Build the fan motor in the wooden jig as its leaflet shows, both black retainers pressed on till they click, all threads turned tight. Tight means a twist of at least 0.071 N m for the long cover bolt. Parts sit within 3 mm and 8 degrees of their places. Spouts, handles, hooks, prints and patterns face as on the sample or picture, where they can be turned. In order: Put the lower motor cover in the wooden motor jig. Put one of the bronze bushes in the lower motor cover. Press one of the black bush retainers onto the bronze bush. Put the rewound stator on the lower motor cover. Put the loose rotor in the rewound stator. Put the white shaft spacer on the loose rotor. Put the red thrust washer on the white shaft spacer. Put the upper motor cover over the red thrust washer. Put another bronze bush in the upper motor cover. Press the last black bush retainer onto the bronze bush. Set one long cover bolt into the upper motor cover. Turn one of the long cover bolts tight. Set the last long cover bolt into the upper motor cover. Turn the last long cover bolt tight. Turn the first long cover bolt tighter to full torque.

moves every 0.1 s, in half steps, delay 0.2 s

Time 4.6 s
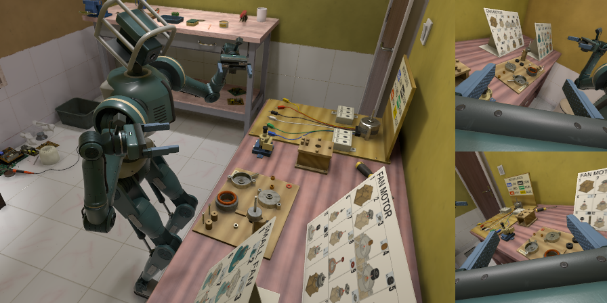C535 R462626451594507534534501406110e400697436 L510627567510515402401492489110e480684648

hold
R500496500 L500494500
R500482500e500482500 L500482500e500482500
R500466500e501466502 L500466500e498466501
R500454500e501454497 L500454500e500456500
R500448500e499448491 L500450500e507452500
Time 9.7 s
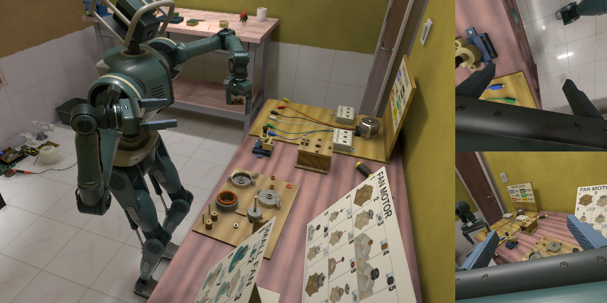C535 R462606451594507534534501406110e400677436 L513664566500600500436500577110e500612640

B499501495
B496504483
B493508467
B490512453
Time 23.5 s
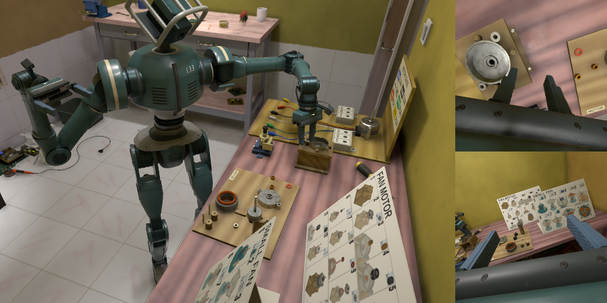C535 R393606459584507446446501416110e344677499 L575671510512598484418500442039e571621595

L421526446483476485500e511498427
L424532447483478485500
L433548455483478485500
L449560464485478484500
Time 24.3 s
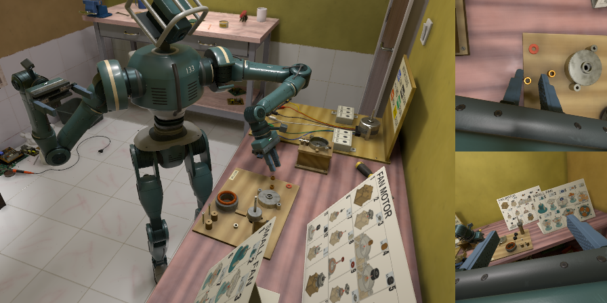C535 R393606458584507446446502416110e344677499 L547689491542585469441500419026e573626564

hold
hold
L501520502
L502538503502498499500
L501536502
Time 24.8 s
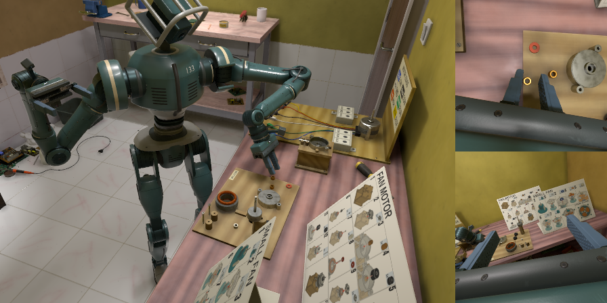C535 R393606459584507447446501416110e344677499 L547690491542585469441499419026e573626563

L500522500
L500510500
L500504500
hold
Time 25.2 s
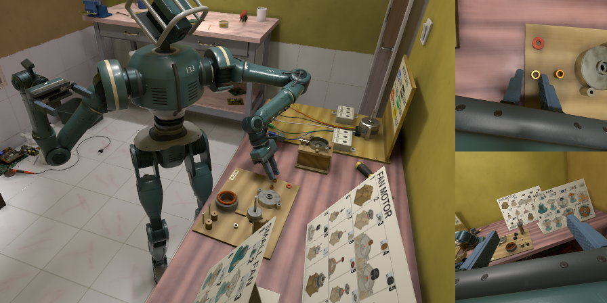C535 R393606459584507447446501416110e344677499 L548697492543585470442500419026e572630562

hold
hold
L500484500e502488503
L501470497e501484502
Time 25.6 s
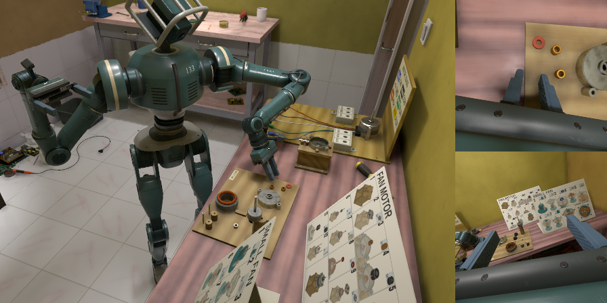C535 R393606459584507447446501416110e344677499 L548697492543585470442500419026e572630562

L510470482499488498500e498488482
L520478464499476498500e493490459
L525484449499472498500
L526488443499472498500
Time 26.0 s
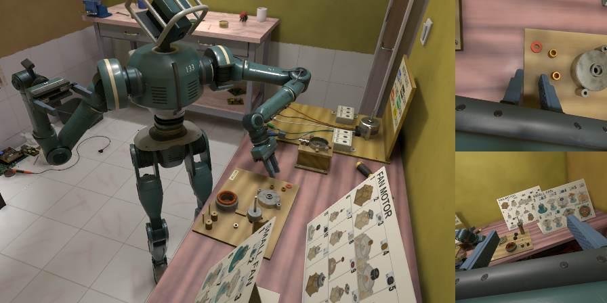C535 R393606459584507446446501416110e344677499 L549692490544585471445500417026e572627561

L522494456499476498500
L514496470499484498500
L508500483499492498500
hold
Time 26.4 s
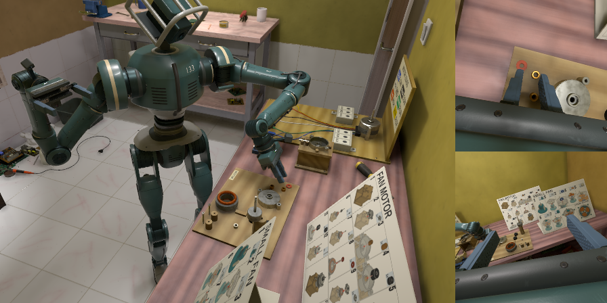C535 R393606459584507446446501416110e344677499 L554690479550584480463500407026e569627550

L500500500
hold
L500502500
L504518495
L507536493
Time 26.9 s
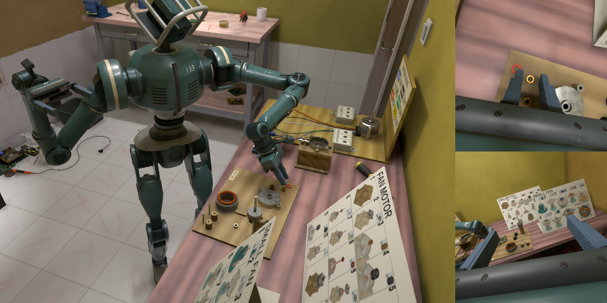C535 R393606459584507447446501416110e344677499 L555690477551584482466500406026e568627547

L504536495
L502526499
L500512500498500501500
hold
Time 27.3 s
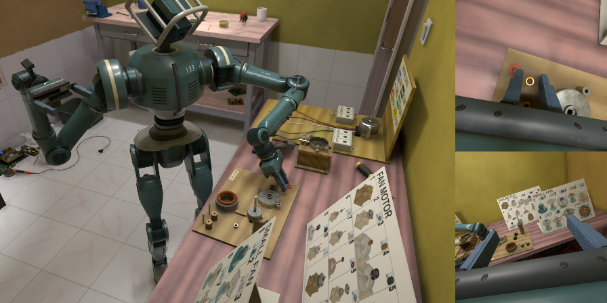C535 R393606459584507447446501416110e344677499 L556696476551584482466500406026e568630547

hold
L500498500500500500488
hold
hold
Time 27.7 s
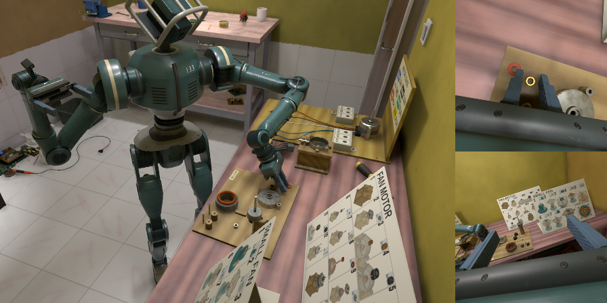C535 R393606459584507447446501416110e344677499 L556697476551584481466500406026e568631547

hold
L500498500
L500482500
L505464504
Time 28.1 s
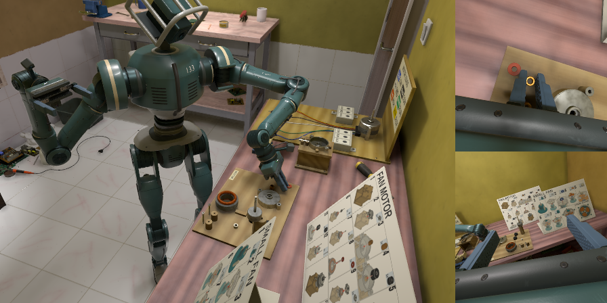C535 R393606459584507447446501416110e344677499 L556697476551584481466500406015e568630547

L520456525500502500500
L540454548500506500500e523468566
L554454563500506500500
L557458568500506500500
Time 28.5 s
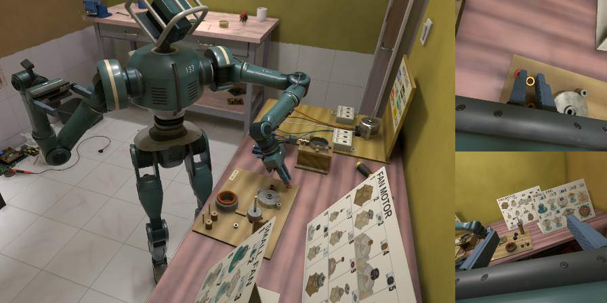C535 R393606459584507447446502416110e344677499 L560688482551584480464500407015e571625555

L558458570500506500500
L559458567500506500500
L559460567502506499500
L558460570502506499500
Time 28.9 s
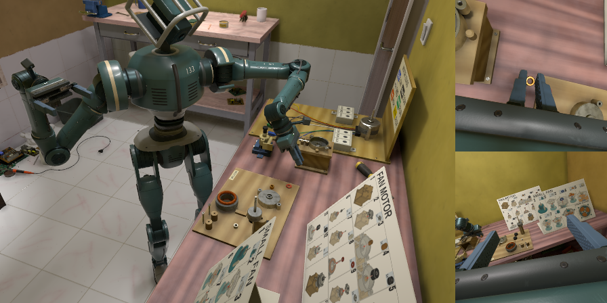C535 R393606459584507447446501416110e343677499 L572679495550584478460499408015e574623573

L558460570500506500500
L560462569500506500500
L556474566500506500500
L551488558500506500500
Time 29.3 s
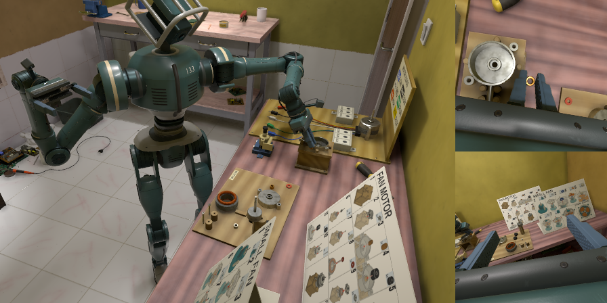C535 R393606459584507447446501416110e343677499 L585670511549584476456499410015e571623596

L535508540
L517522520499502498500
L506518506
hold
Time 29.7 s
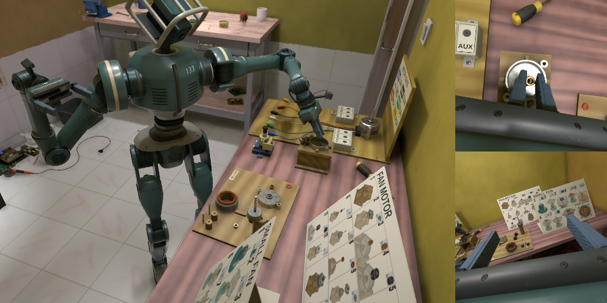C535 R393606459584507447446501416110e343677499 L594669522547584474452499412015e565624610

hold
hold
L500510500
L500520500501500502500
L502518499
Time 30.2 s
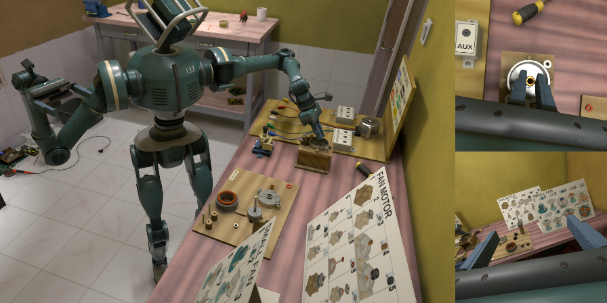C535 R393606459584507447446501416110e343677499 L594671522548584473452499412015e565624612

L502512499
L499512498
L499514498
L500512500
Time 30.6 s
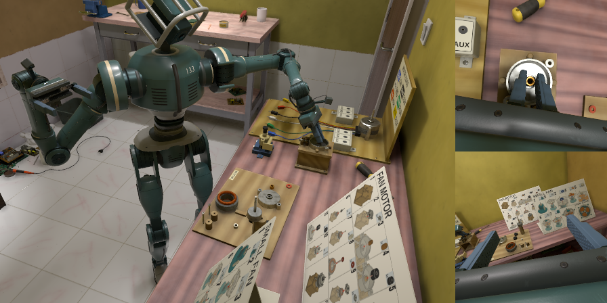C535 R393606459584507447446501416110e343677499 L595675522547584474452499412015e565624611

L501510502
hold
hold
hold
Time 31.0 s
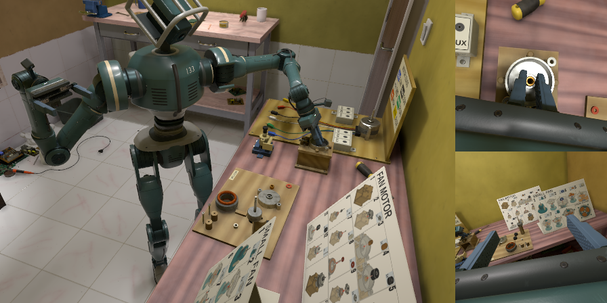C535 R393606459584507446446501416110e343677499 L594677522548584473452499412015e565624611

L500500500500500500500
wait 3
L500502500500500500527
hold
L500502500
hold
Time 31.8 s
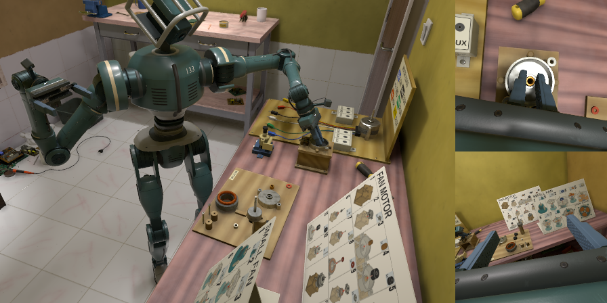C535 R393606459584507447446501416110e343677499 L594677522548584473452499412024e565624611

hold
hold
L500496500
L498484501
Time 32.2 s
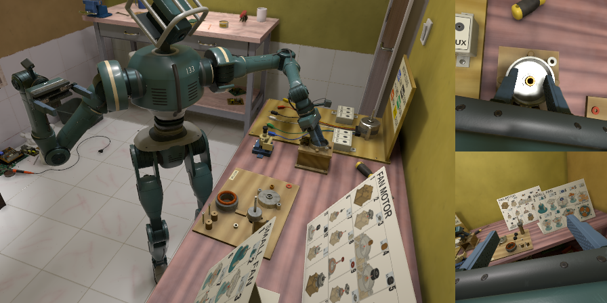C535 R393606459584507447446501416110e343677499 L594677522548584473452499412042e565624611

L496468498500502500500
L491452486502506499500
L480452468500510500500
L463478441500512500500
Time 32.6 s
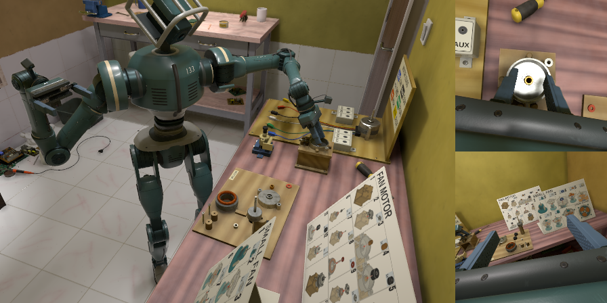C535 R393606459584507447446501416110e343677499 L594672521547584473451499413042e565624611

L450504421499514498500
L444520415499514498500
L445524417499514498500
L445524417499514498500
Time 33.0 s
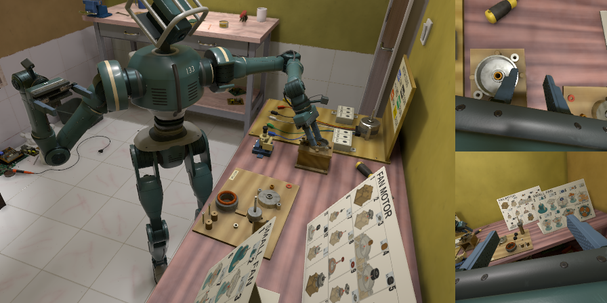C535 R393606459584507446446501416110e343677499 L585669507545583468443500418042e569623601

L445524417500514500500e514498410
L447524415500514500500e509498409
L444524415499514498500e503502408
L445522417497514499500e496506411
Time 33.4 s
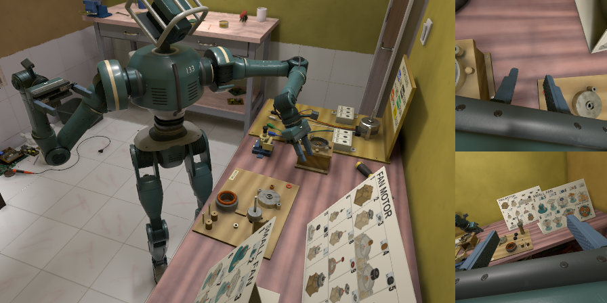C535 R393605459584507446446501416110e344677499 L573674489542583464434500425042e573623582

L445522417497514499500e489504412
L446522418499514498500e484510415
L445524417500514500500e479514414
L445524417498514501500e474510417
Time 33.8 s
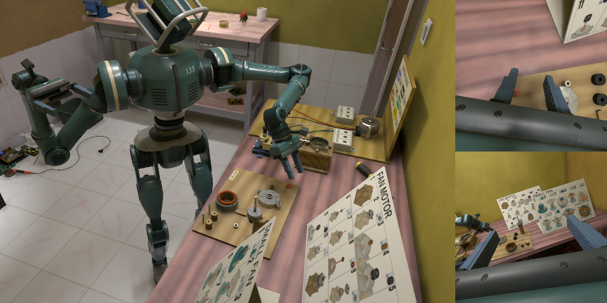C535 R393606459584507446446501416110e343677499 L559680467538582458426500433042e571625557

L445524417497514499500e468512419
L446520418497514499500
L444522419499514498500
L447524420499514498500
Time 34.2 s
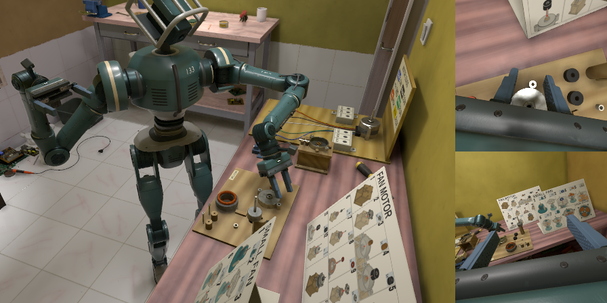C535 R393605459584507446446501416110e343677498 L549685451534582454420500440042e567627543

L453518430497512499500
L464514447498510501500
L478510464498506501500
L489504483
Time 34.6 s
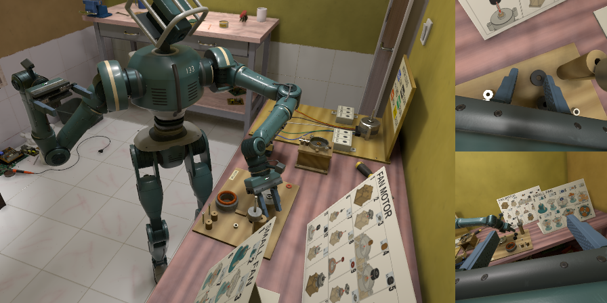C535 R393606459584507446446502416110e343677499 L538690435530581451415500448042e557630528

L498498497499502498500
hold
L501500502500500500500
hold
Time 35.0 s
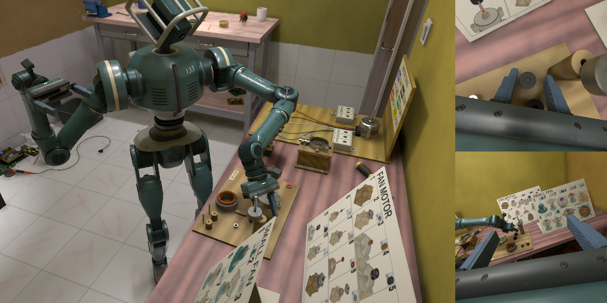C535 R393606459584507446446501416110e343677499 L536690432530581449413500450042e554632524

hold
L503516498
L507536496
L505538497
L502526499
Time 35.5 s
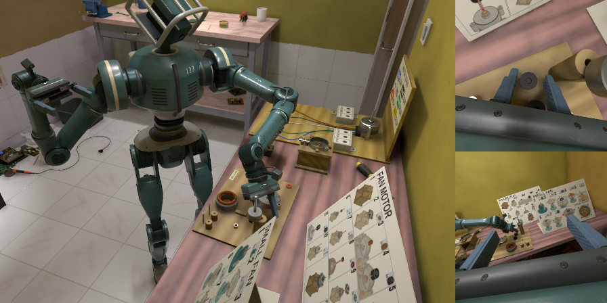C535 R393606459584507446446501416110e343677499 L536693431529581450414500450042e554632524

L498512501
L498506501
hold
hold
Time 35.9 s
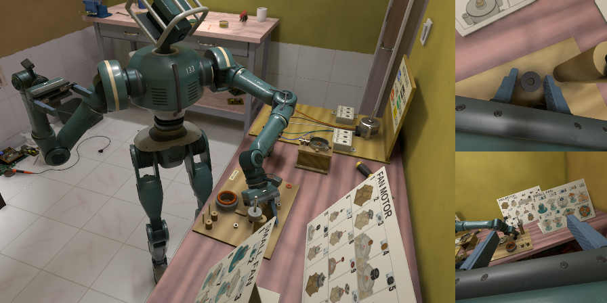C535 R393606459584507447446501416110e343677499 L536698431529581450414500450042e553635524

L500500500500500500481
hold
hold
hold
L500498500
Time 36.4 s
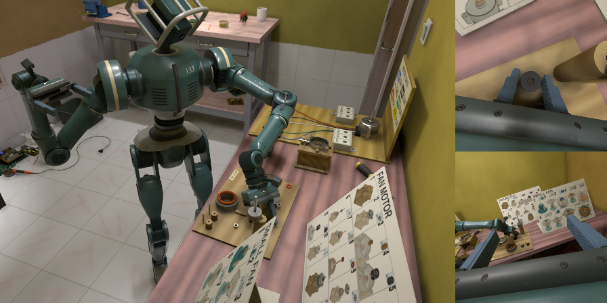C535 R393606459584507447446501416110e343677499 L536698431529581450414500450032e553636524

L500484500
L501468502500498500492e504474500
L515462524500494500500e521470518
L535464551500490500500e538480545
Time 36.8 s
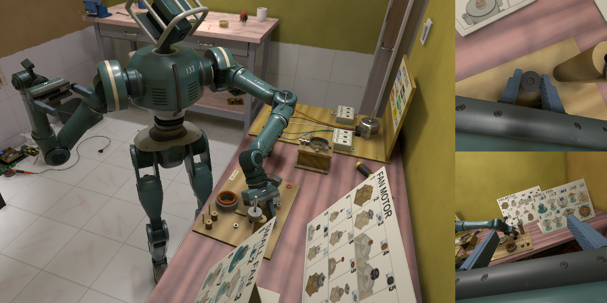C535 R393606459584507447446501416110e343677499 L536696431529581450414500450030e554633524

L548468572501488502500e548486564
L553472580501486502500e547484570
Re495502496 L555476583500486500500e544482574
L554474582500486500500
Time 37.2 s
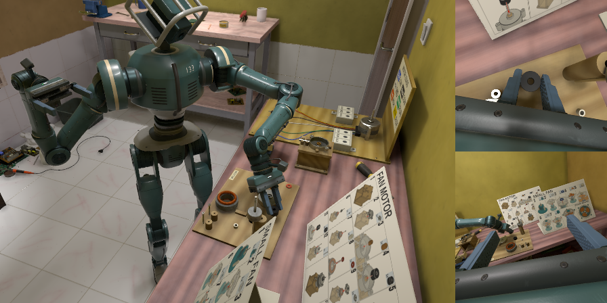C535 R393606459584507447446501416110e344677499 L544688443533581452418499443030e563629536

L555476583502486499500
L554474582502486499500
L554476582500486500500
L554476582500486500500
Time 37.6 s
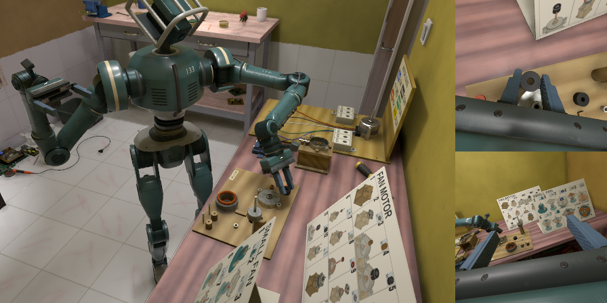C535 R393606459584507447446501416110e343677499 L556682462538581456424500435030e571626554

L555476583500486500500
L552476583502486499500
L552474583502486499500
L554474582500486500500
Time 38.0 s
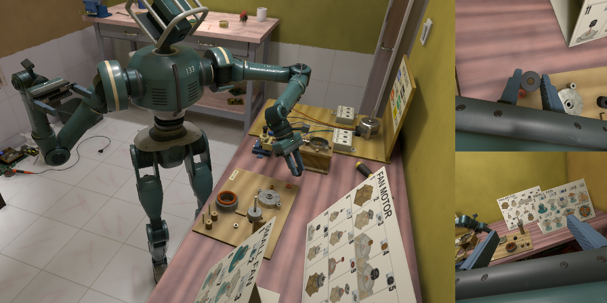C535 R393606459584507447446501416110e343677499 L567677478542581459431499428030e573625569

L554476582500486500500
L554476582500486500500
L552476583500486500500
L553478585502486499500
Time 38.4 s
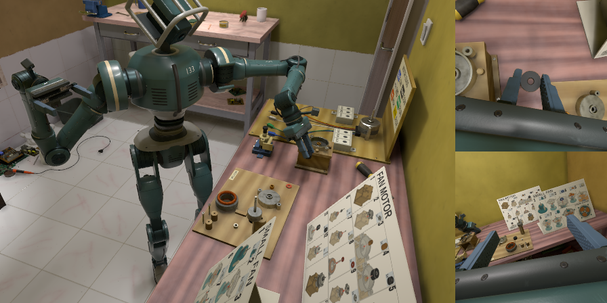C535 R393606459584507447446501416110e343677499 L578672497546581464439500421030e572624589

L550488579502486499500
L547504570500486500500
L533518548500490500500
L516526525500494500500
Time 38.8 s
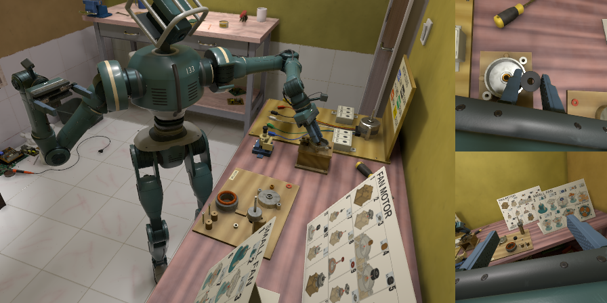C535 R393606459584507447446501416110e343677499 L590667515550581469448500415030e567623607

L505518508
L501508502
hold
hold
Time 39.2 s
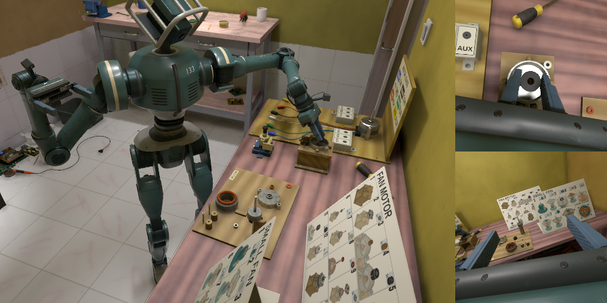C535 R393606459584507447446501416110e343677499 L595671522551581472452500412030e564623612

L502510499
L502518499501500502500
L500518500
L500516500
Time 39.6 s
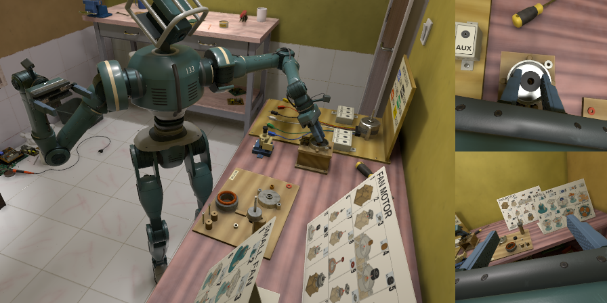C535 R393606459584507447446501416110e343677499 L595674522551581472452500412030e564623612

L500516500
L500514500
L500516500
L500518500
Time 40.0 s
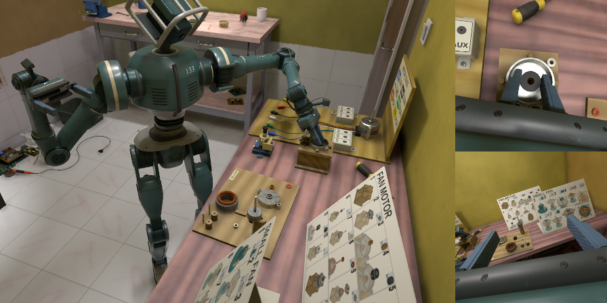C535 R393606459584507447446501416110e343677499 L595677522551581472452500412030e564623612

L500522500
L500526500
hold
hold
